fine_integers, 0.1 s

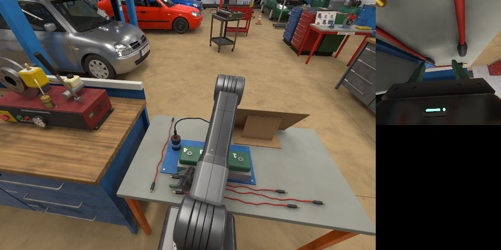R 345 142 18, 21 73 -65, -96 28 0, 67. Base. Camera -85 12 802, 74 11 -67, 14 -99 0
34465,14236,1826,-14236,19006,6506,6732,0,0,0

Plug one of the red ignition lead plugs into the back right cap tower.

34458,14234,1833,-14232,19007,6490,2732,2,10,5
